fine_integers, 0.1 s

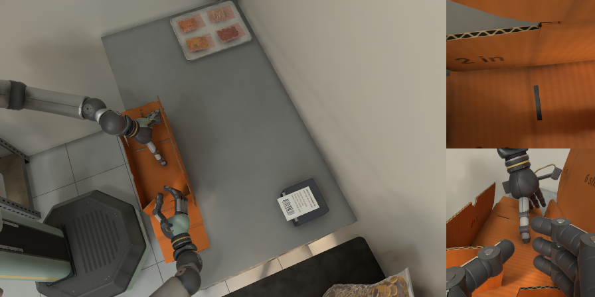R 479 -102 848, 1 99 -11, 94 3 35, 17, tips 0 -15 143, 23 19 146, 0 20 147, -23 20 146. L 538 131 766, 54 -5 -84, -20 -98 -6, 126, tips 0 103 125, 23 -102 129, 0 -102 129, -23 -102 129. Base. Camera 546 -430 1929, 14 35 -93, 92 -39 0
47940,-10235,84803,-10864,-15571,-14061,1730,0,-1549,14294,2303,1908,14609,0,1950,14652,-2303,1991,14650,53848,13107,76592,-29899,3233,-8914,12610,0,10273,12494,2303,-10229,12860,0,-10228,12860,-2303,-10199,12867,0,0,0

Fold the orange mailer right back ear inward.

47965,-10292,84262,-11387,-15022,-13503,2499,0,-2249,14494,2303,2108,14609,0,2150,14652,-2303,2091,14650,53483,13166,74520,-29543,3918,-8784,12610,0,8562,13763,2303,-10182,12879,0,-10182,12879,-2303,-8491,13973,6,-3,0
